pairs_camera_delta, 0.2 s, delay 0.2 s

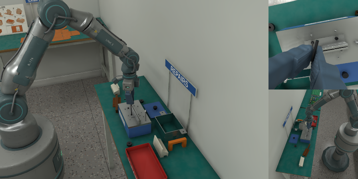R -18 64 1292, 2 85 53, 17 -52 84, 3. Base. Camera 898, -3 -85 -53

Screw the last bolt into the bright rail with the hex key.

position x=+1 y=+0 z=+1 rotation rx=+0.8 ry=+20.9 rz=+12.7 grip=-2
